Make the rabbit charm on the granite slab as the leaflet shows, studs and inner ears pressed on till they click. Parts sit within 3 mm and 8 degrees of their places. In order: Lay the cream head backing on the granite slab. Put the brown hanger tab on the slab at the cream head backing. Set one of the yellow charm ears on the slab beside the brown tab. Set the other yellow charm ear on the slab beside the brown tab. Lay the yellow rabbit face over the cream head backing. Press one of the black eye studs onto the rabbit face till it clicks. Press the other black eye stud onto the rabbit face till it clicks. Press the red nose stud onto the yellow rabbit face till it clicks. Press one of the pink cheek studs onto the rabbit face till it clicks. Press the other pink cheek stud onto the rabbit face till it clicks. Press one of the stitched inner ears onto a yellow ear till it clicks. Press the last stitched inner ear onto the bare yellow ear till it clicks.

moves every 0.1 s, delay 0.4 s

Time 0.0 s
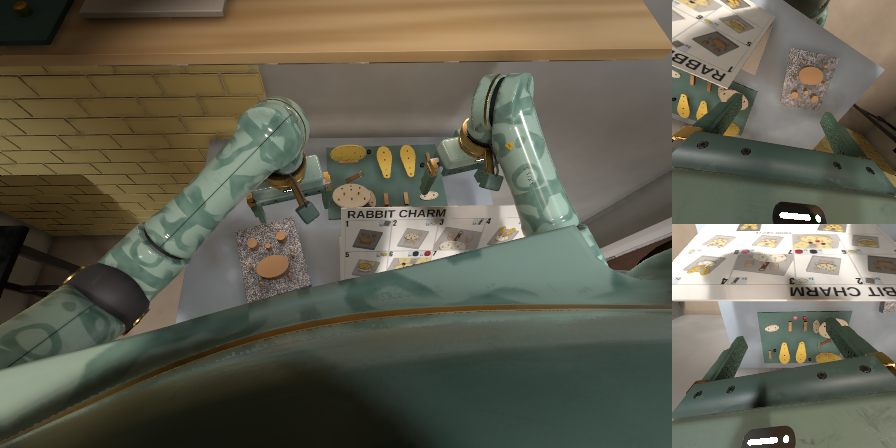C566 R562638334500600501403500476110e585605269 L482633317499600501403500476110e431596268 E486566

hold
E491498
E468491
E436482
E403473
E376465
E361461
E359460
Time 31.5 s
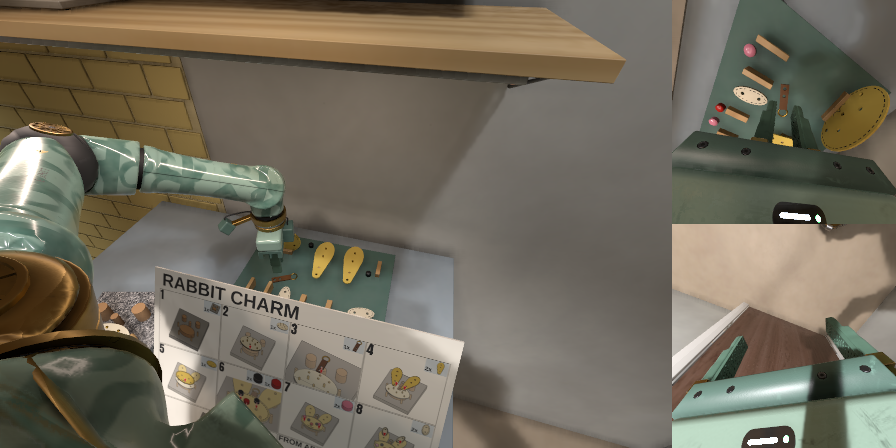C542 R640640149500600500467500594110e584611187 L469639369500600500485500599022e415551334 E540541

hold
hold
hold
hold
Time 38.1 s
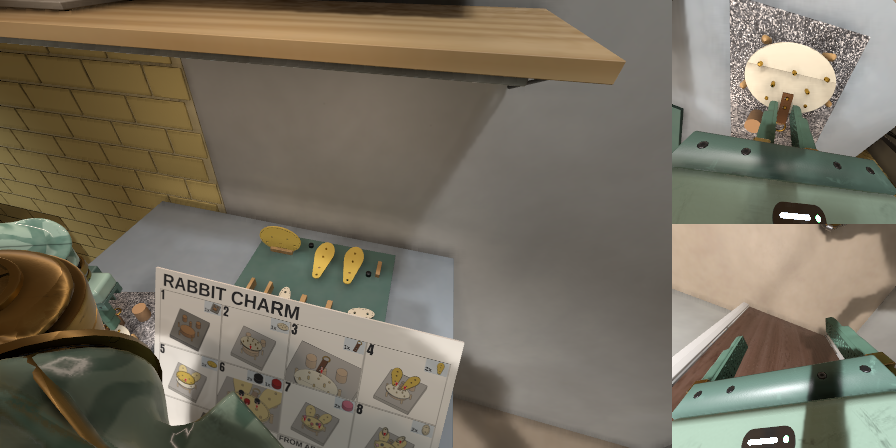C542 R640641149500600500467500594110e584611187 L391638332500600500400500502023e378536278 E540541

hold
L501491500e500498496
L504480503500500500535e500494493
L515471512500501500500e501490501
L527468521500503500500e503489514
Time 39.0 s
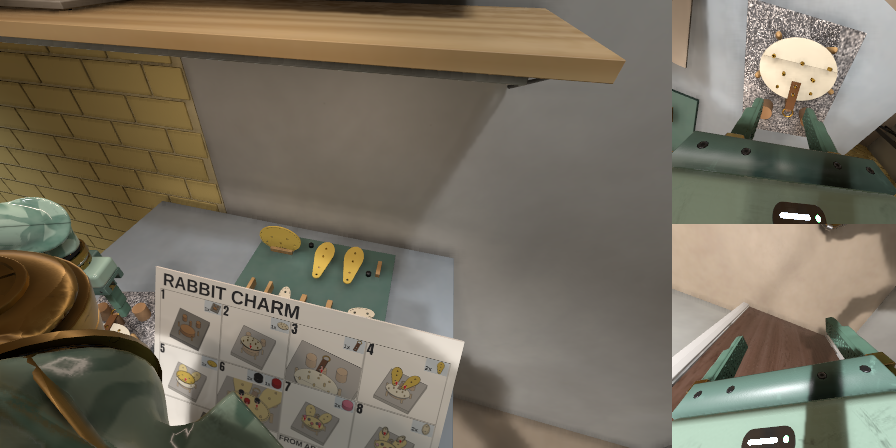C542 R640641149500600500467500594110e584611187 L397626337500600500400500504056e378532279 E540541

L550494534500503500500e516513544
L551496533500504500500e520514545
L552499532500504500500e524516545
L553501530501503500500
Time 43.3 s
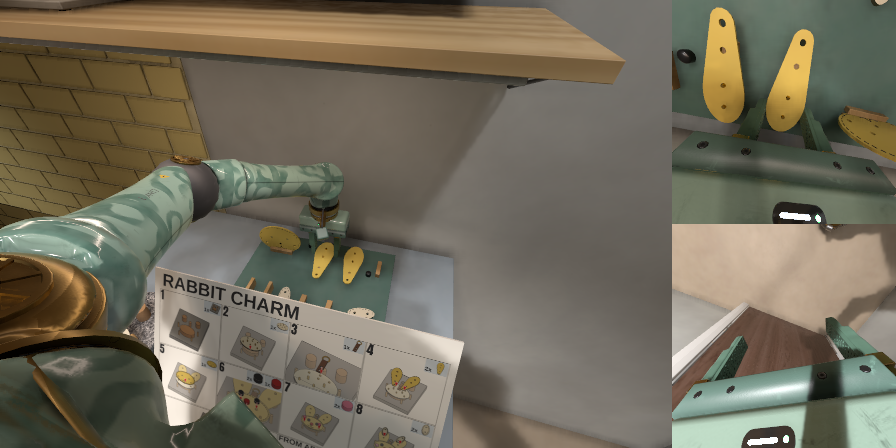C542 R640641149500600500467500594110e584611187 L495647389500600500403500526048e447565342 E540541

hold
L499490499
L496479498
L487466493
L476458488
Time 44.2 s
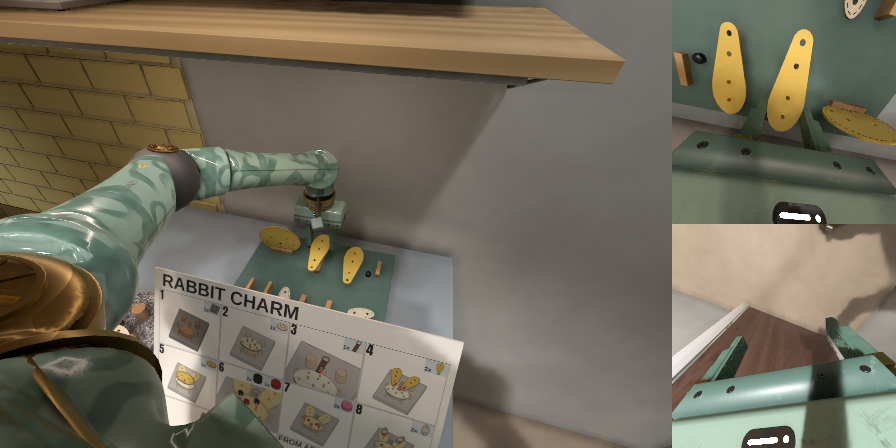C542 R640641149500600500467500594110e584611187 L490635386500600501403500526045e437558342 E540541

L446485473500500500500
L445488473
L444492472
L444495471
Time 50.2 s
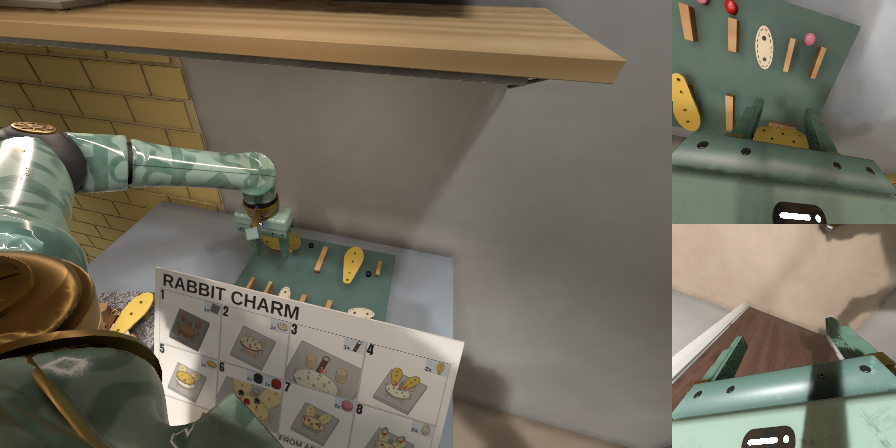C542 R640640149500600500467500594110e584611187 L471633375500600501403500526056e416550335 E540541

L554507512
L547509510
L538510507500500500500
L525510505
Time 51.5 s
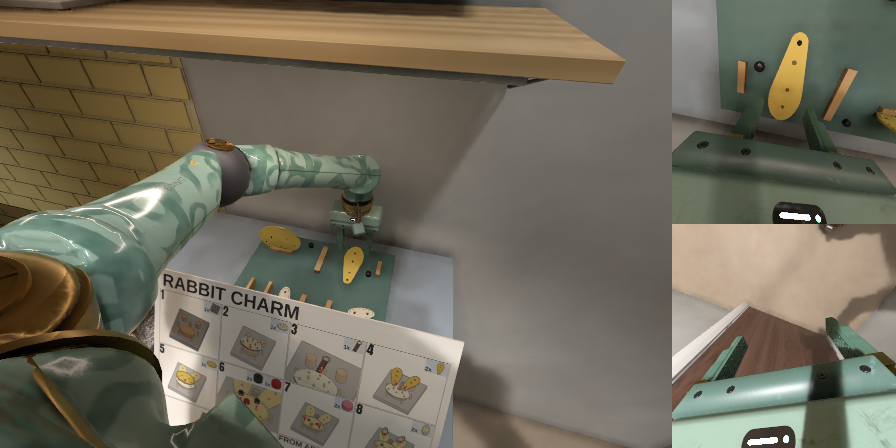C542 R640641149500600500467500594110e584611187 L513640385500600500403500525056e459560344 E540541

L500505500500501500500
L500511499
L501512499500501500500
L500510500
L500509500
L500507500
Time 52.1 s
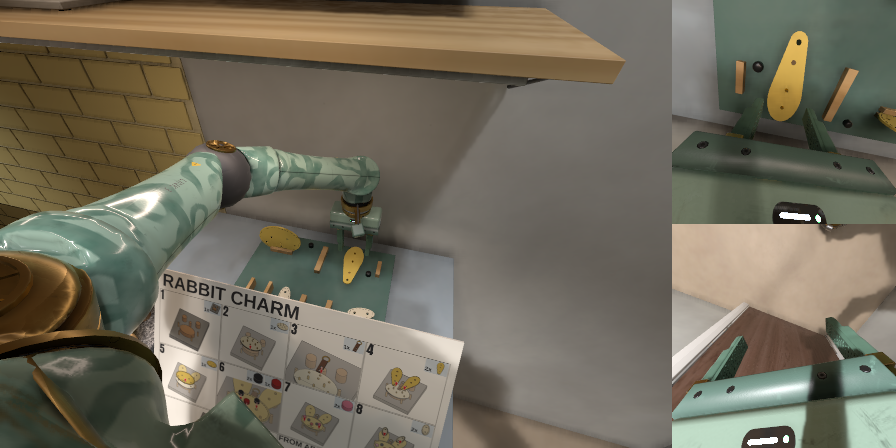C542 R640641149500600500467500594110e584611187 L513643385500600500404500526056e460561343 E540541

L500504500
hold
hold
L500499500500500500497
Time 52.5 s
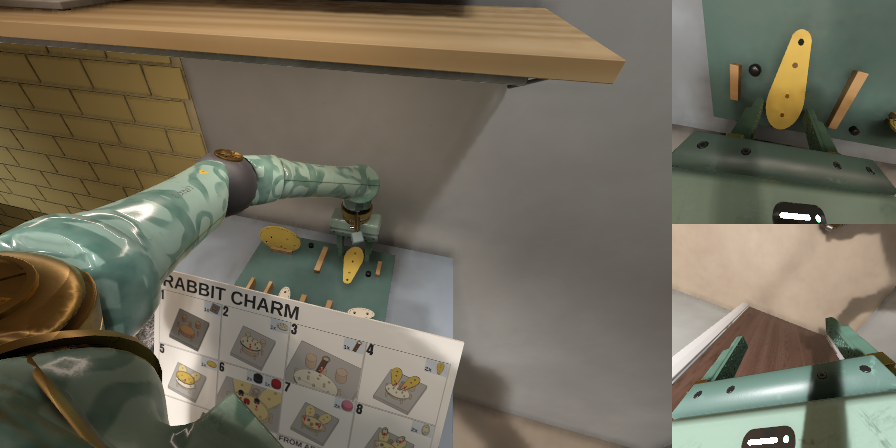C542 R640641149500600500467500594110e584611187 L513647385500600500404500527056e462564342 E540541

L500499500500500500496
hold
L499500499500500500497
hold
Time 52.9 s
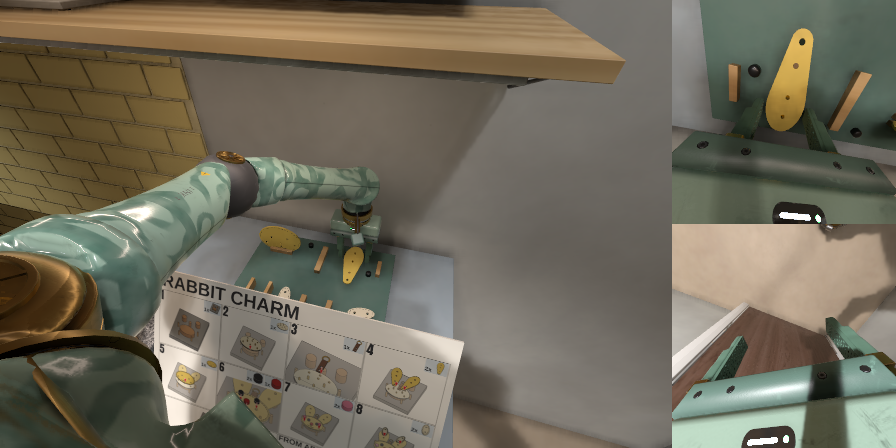C542 R640641149500600500467500594110e584611187 L513647385500600500404500527053e462564342 E540541

L500500500500500500497
hold
hold
hold
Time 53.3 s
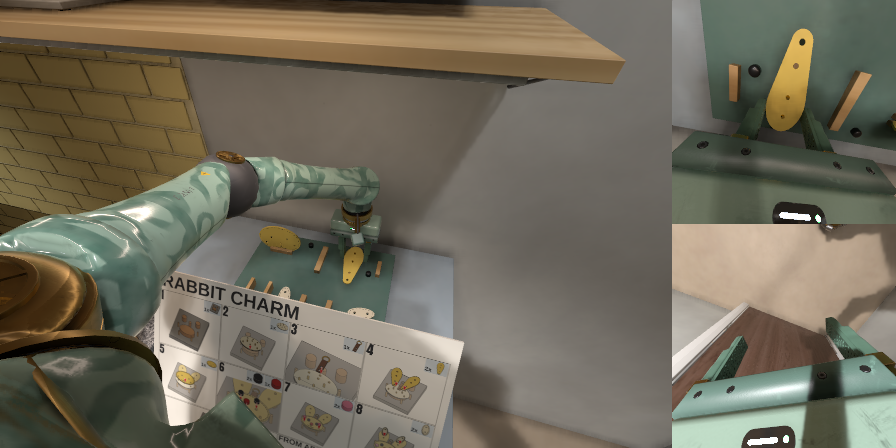C542 R640641149500600500467500594110e584611187 L513647385500600500404500527047e462564342 E540541

L499500500500500500497
L499500500500500500496
hold
hold
L496492499
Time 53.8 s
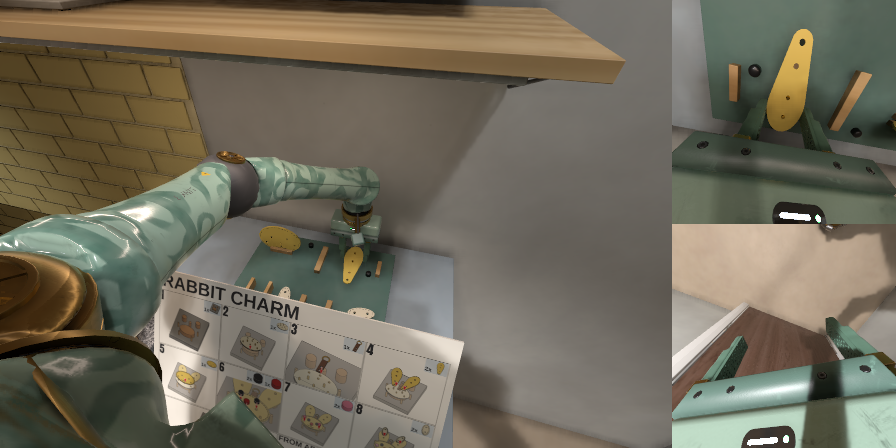C542 R640641149500600500467500594110e584611187 L514647385500600500404500527045e462564342 E540541

L490484498500499500500
L474480496500496500500
L457481493500494500500
L446484490500494500500e443481498
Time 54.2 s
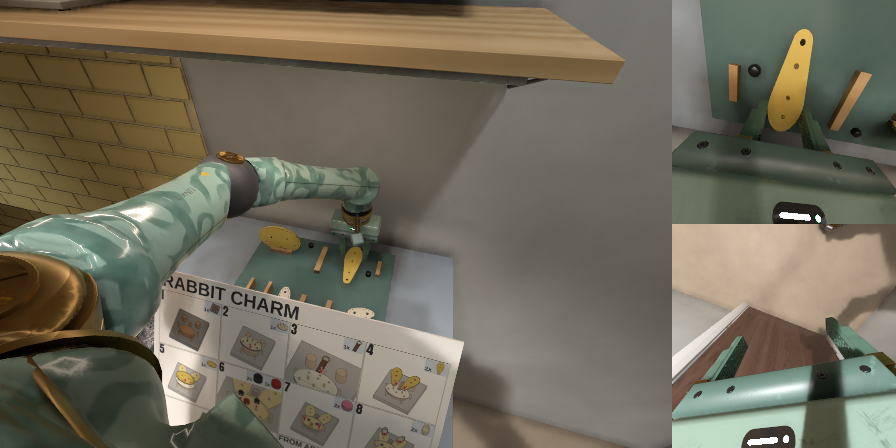C542 R640641149500600500467500594110e584611187 L513646385500600500404500527043e461563342 E540541

L443486489500494500500e444482493
L442489488499494500500e446485488
L442491488499494500500
L441493487500493500500
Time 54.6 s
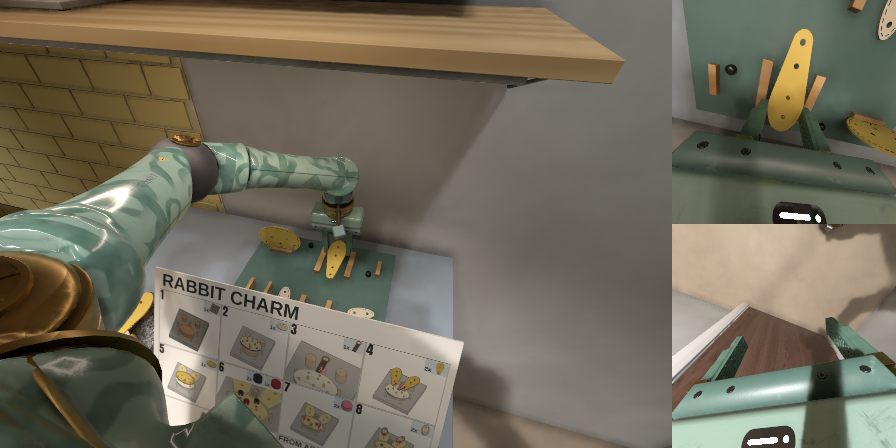C542 R640641149500600500467500594110e584611187 L497639382500600501402500520043e442556343 E540541

L441493486500494500500
L441494484499494500500
L443495484499494500500
L443496483500494501500
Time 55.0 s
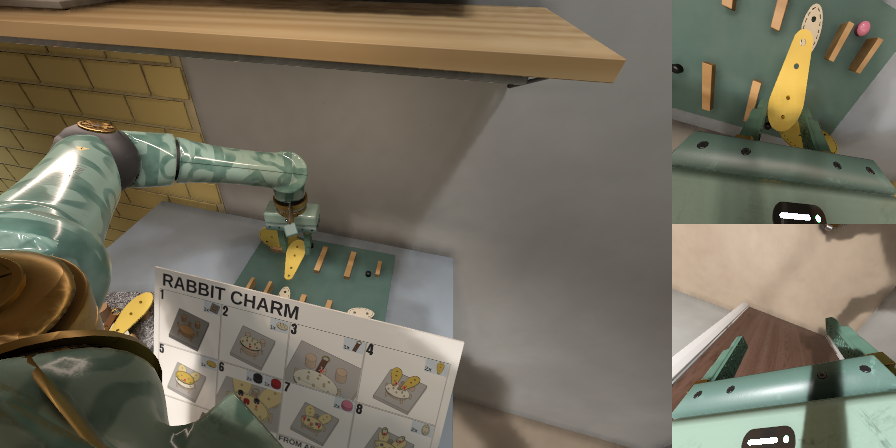C542 R640640149500600500467500594110e584611187 L472635377500600502401500511043e419550337 E540541

L443496482500494501500
L444496481500495500500
L444497480500495500500
L445498480500494500500e476489466
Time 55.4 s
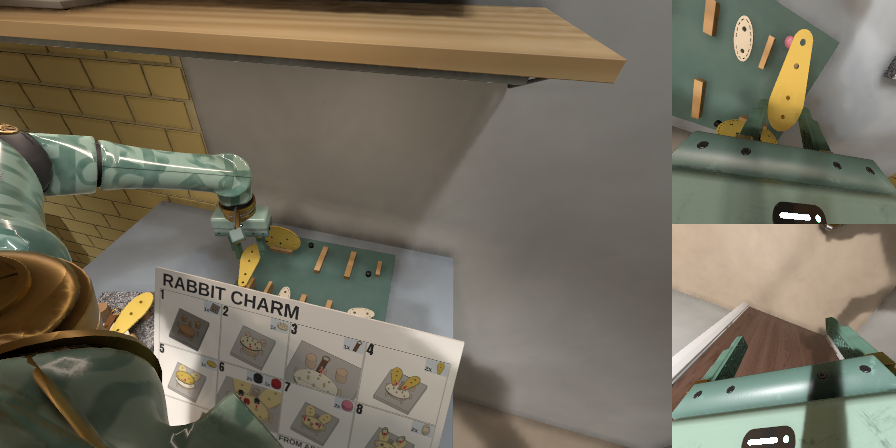C542 R640640149500600500467500594110e584611187 L447632371500600502400500502043e401546324 E540541

L445498479500494500500e479491465
L445499477500494500500e481491464
L445499476500494500500e484492465
L446500476500494500500e487493467
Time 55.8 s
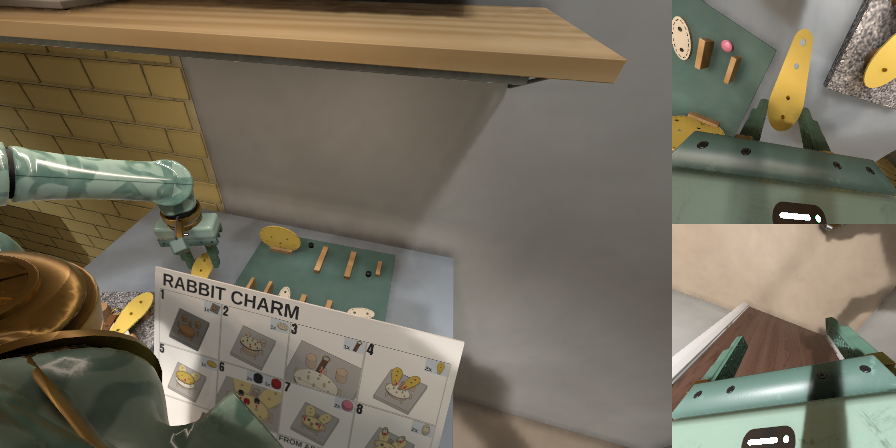C542 R640640149500600500467500594110e584611187 L423631363500600502400500494043e389540309 E540541

L448501476500494501500e490495470
L453503478500494501500
L460504481500495500500
L473505487500497500500
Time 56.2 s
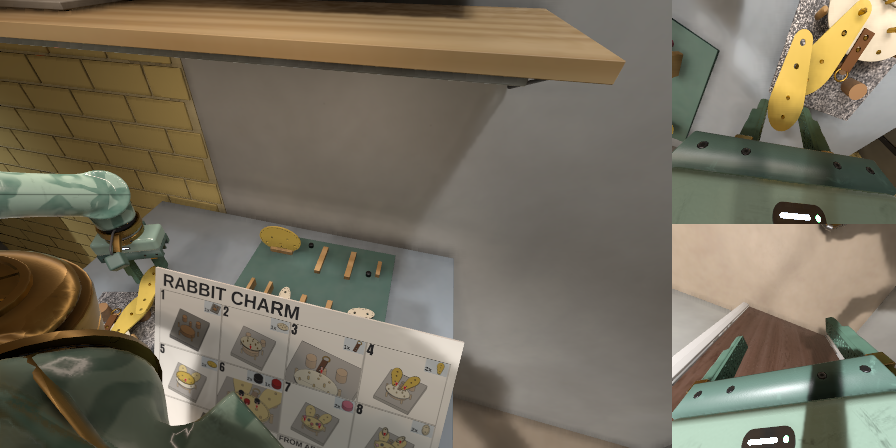C542 R640641149500600500467500594110e584611187 L400631353500600502401500485043e382536294 E540541

L484505492
L493503497500499501500
L498501499
hold
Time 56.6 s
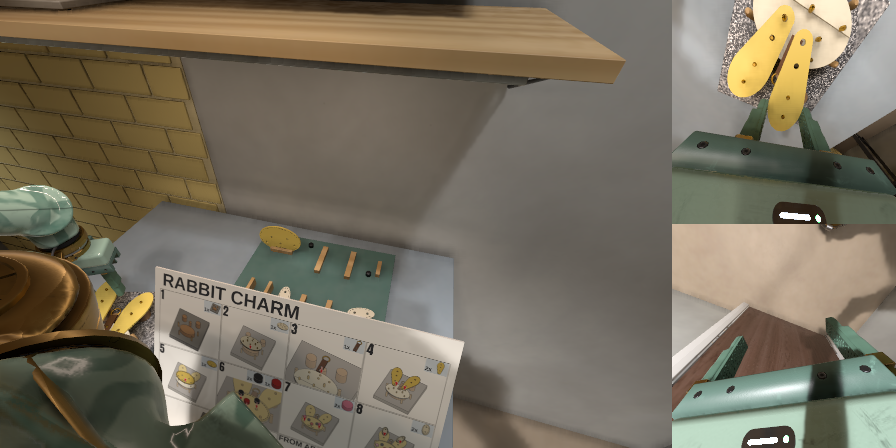C542 R640640149500600500467500594110e584611187 L383633345500600502402500478043e379535285 E540541

hold
hold
hold
hold
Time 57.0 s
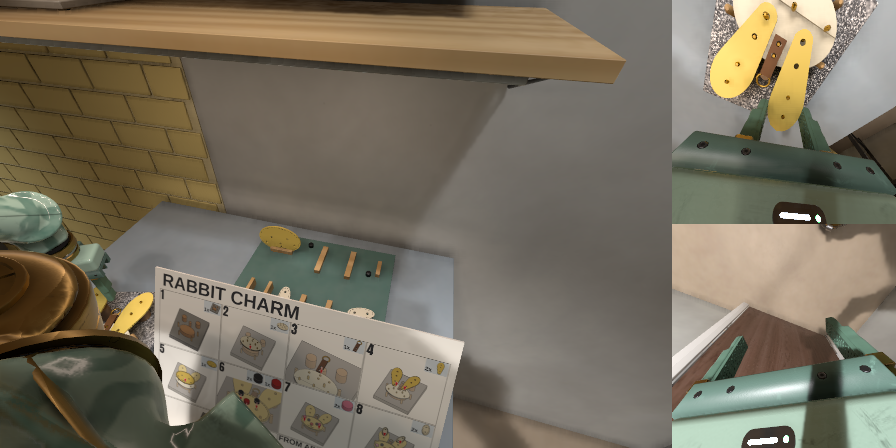C542 R640640149500600500467500594110e584611187 L381634344499600502403500477043e379535285 E540541

L499504498
L499508497
L499509498
L500508500
L500507500e500505501
L500505500e499507498
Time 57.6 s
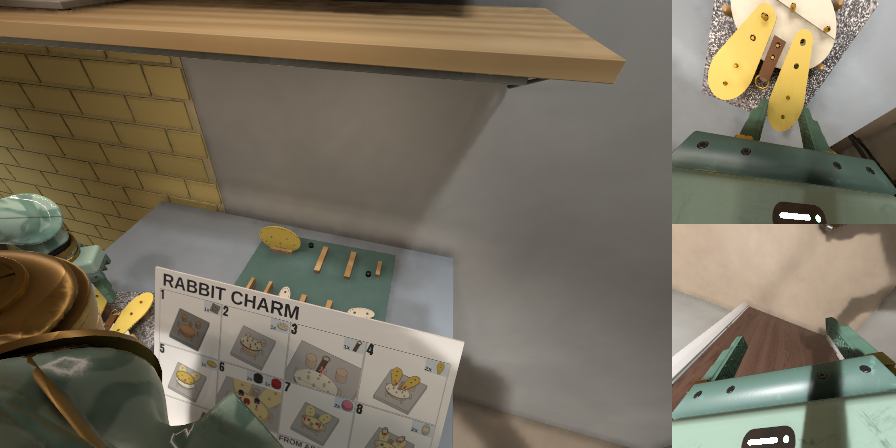C542 R640640149500600500467500594110e584611187 L381636343499600502403500477043e379536285 E540541

Le500502500
hold
hold
hold
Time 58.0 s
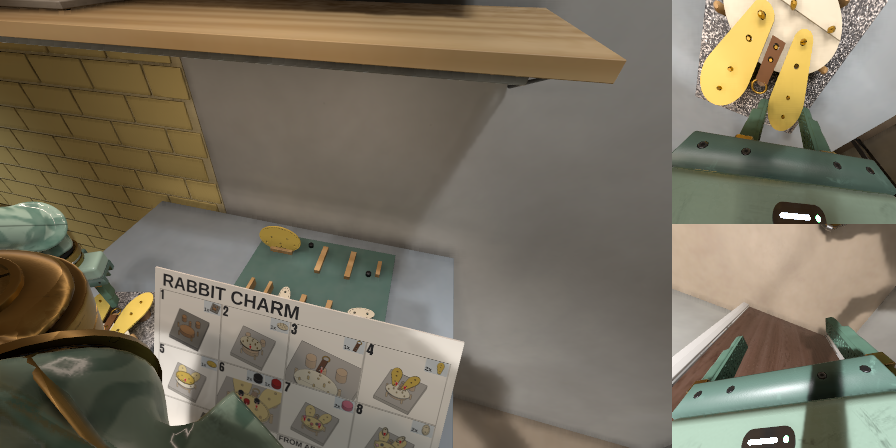C542 R640641149500600500467500594110e584611187 L381639343499600502403500477043e379538286 E540541

hold
L500500499500500500490
L500499499500500499510
hold
hold
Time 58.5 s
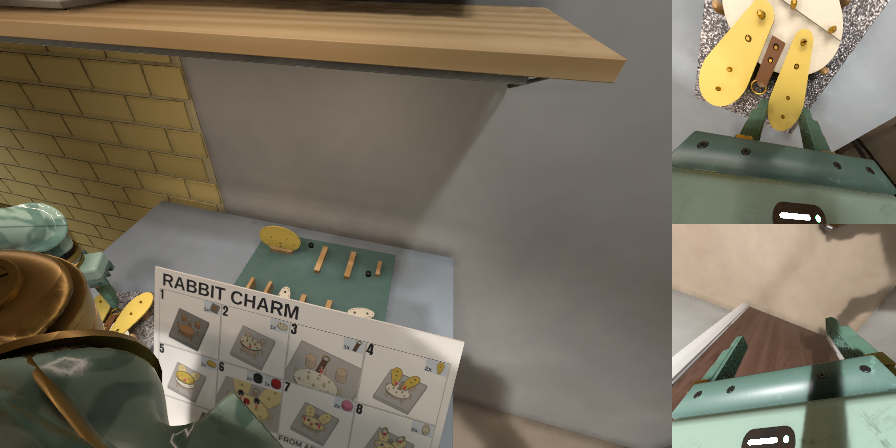C542 R640640149500600500467500594110e584611187 L381639343499600502403500477043e379538286 E540541

hold
hold
hold
R502499505501494499486e504497511 L500491501
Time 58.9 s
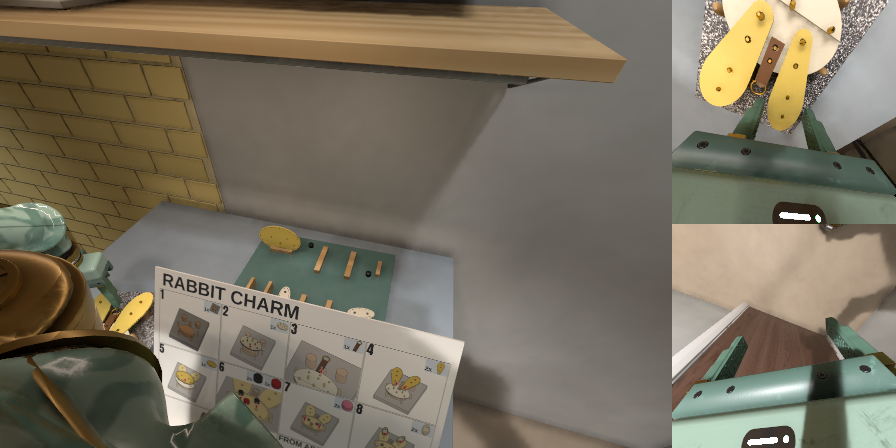C542 R640640149500600500467500594110e584611187 L381639343500600502403500477053e379538285 E540541

R504499512502487498500e508495521 L503482502500502500475
R507498521502478497500e511492532 L514477510500514499500
R509497528503470496500e514487540 L527475519500527497500
R510496533503465495500e516481547 L538477527500533496500
R509496534502463494500e512481544 L544482531500536496500
R507496534502462493500e502489531 L546486532501536495500
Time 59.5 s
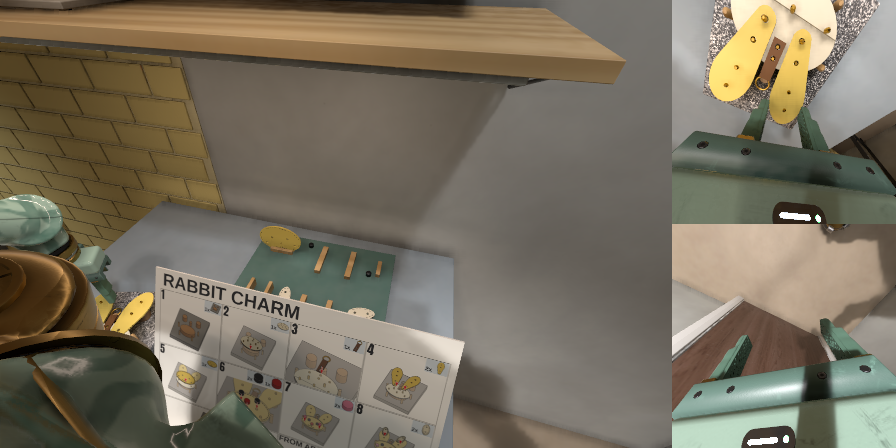C542 R642640154503600502450499587096e587609195 L383632345501600502401501486028e379536285 E540541

R506496534502462493500 L546488533502535495500
R505496534501463492500 L546490532502534495500
R504496534501463491500 L547492532502534495500
R503496533500463491500 L547494533503534495500
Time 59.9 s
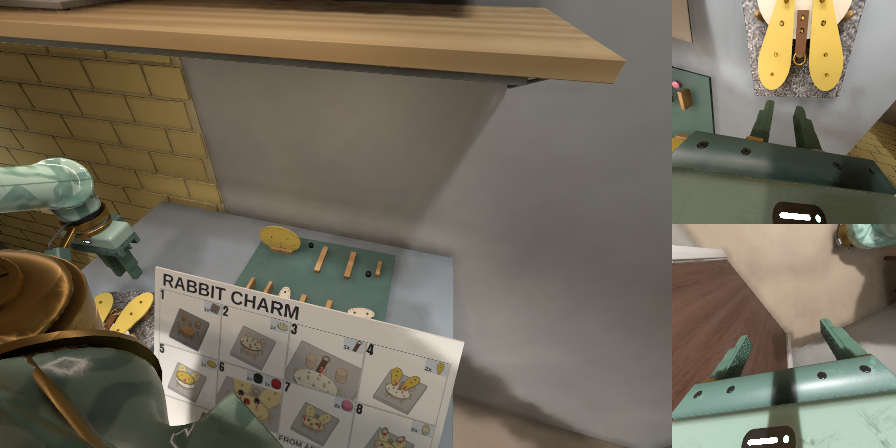C542 R646638169509599510409504542096e591603212 L403624359509600500410508542028e381538293 E540541

R502496533500463490500 L547495533504534495500
R501496533500464489500 L547495533505534494500
R500496533499464488500e482507507 L548496533505534494500
R498496533498464488500 L547498533506534494500
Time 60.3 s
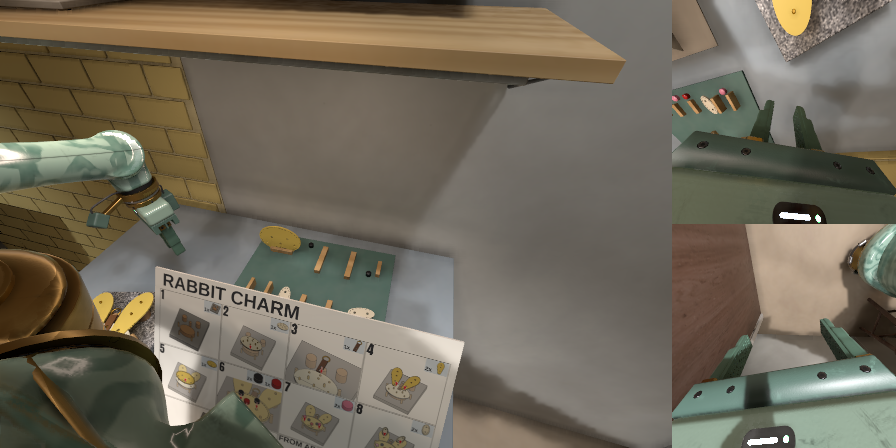C542 R647637182514598516401515495096e586603219 L421621371514599498438511578028e388541309 E540541

R497496533498464487500 L546500532506534494500
R496496532497464487500 L539502527506531495500
R495496531497465486500 L531504522506526496500e531503522
R494496528497469487500e480508498 L520505514504517497500
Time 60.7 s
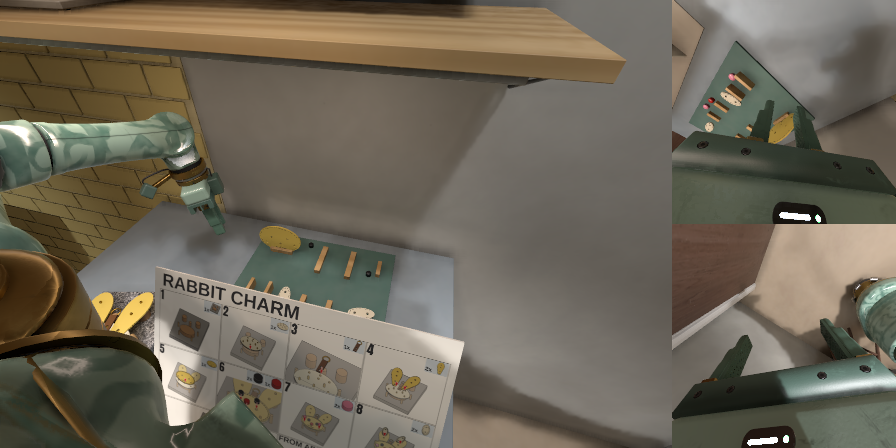C542 R647635197520595523422529445096e579605223 L442619385521598495485508599028e402544325 E540541

R495496524498475489500e483509495 L511504508503509498500
R496497516498482492500 L503504503
R497498510499489495500 L501501501501501500500
R498499505500495498500
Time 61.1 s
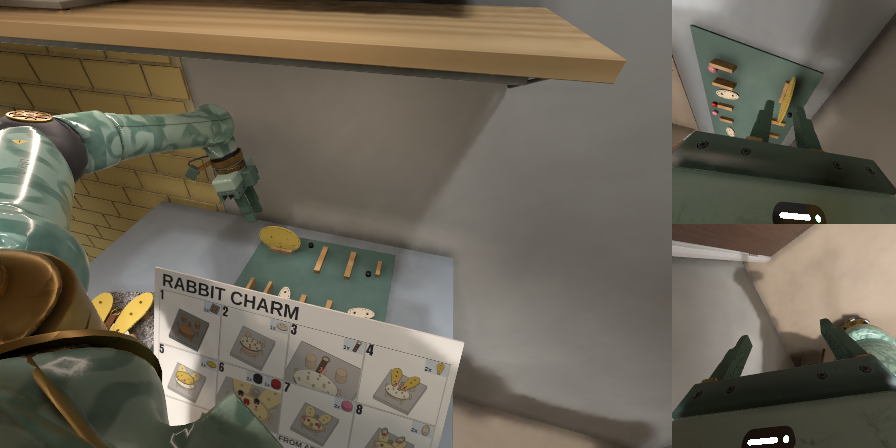C542 R646633210525592529466537413096e570608224 L456621395525597493523501597028e415546335 E540541

R500500501500498499500
R500500500
hold
hold
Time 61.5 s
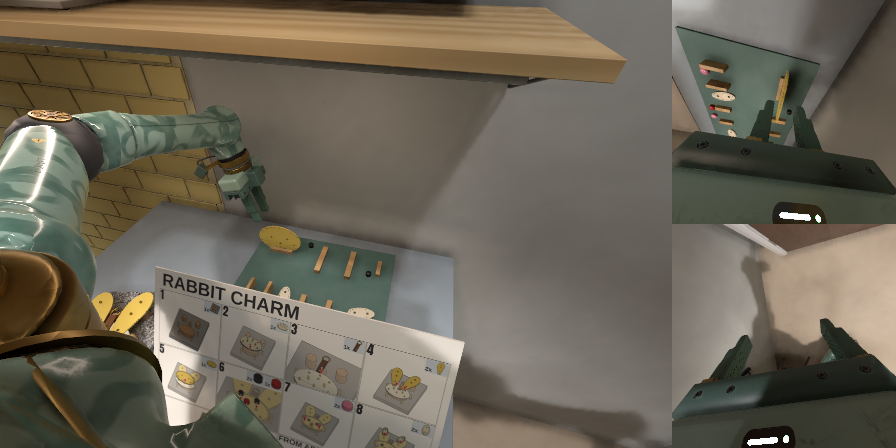C542 R644632215527591532486537408096e567610223 L457622396525597493527500596028e417547335 E540541

hold
L501505499
L502512499499500501500
L504518499
L505521498
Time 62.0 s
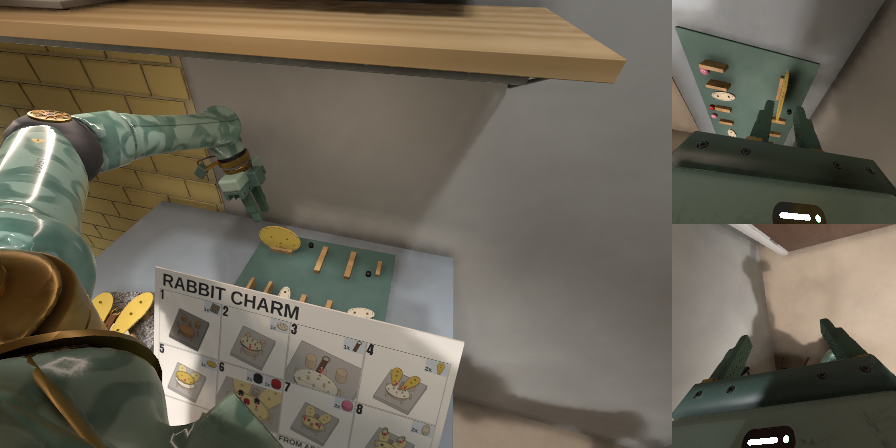C542 R644633216527591532487537408096e567610223 L457622396525597493526500596028e417547335 E540541

L504518498
L503513498500501500500
L502510499
L502508499500500500500
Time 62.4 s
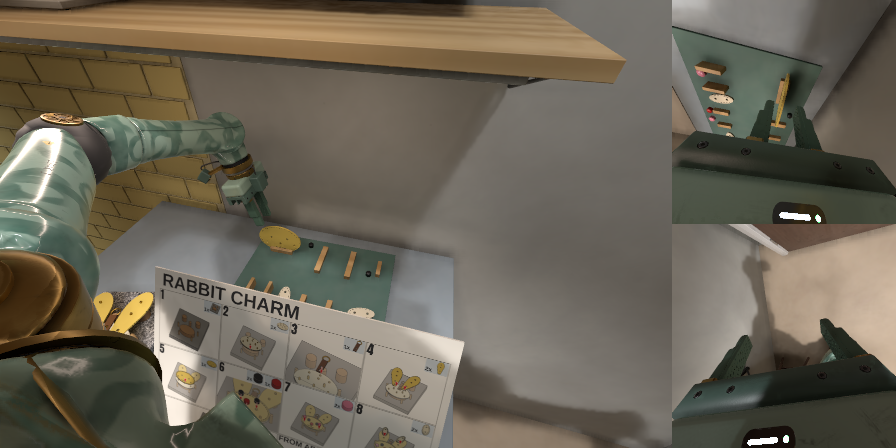C542 R644633216527591532487537408096e567610223 L458627395524597492527501596028e419549337 E540541

L502505499
hold
hold
L500499500500500500472
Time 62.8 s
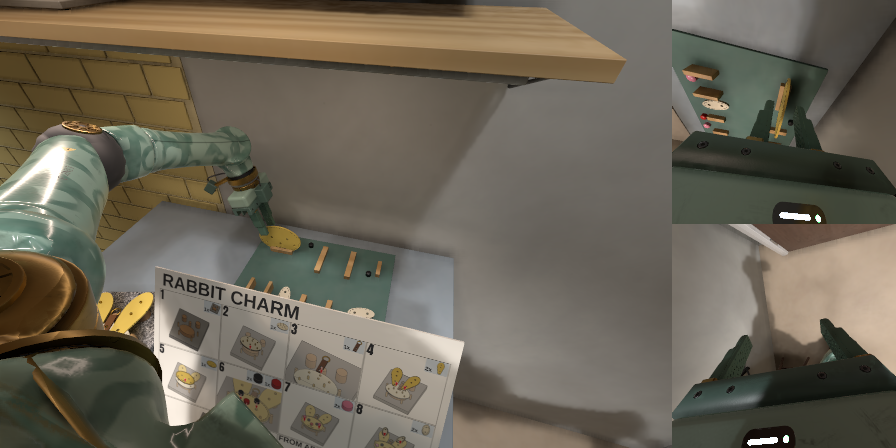C542 R644633216527591532487537408096e567610223 L460633395524597492527501596028e421552338 E540541

hold
hold
hold
hold
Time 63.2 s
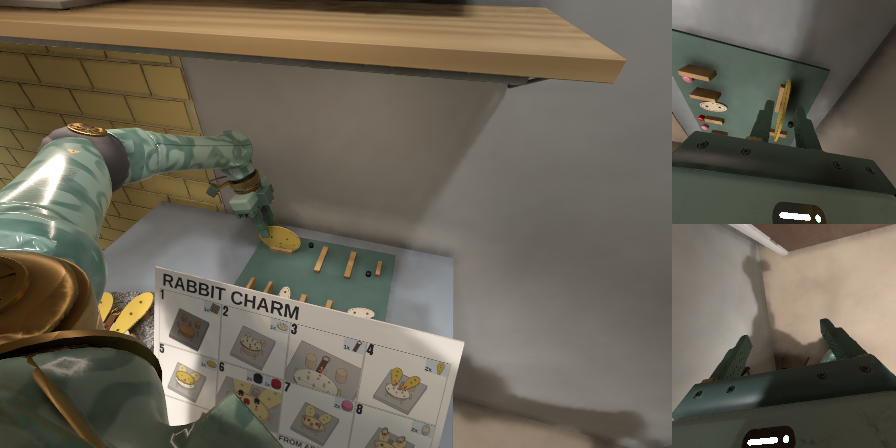C542 R644633216527591532487537408096e567610223 L460634395524597492527501596028e422552338 E540541

hold
L499490499
L499479498
L498470493
L497467488
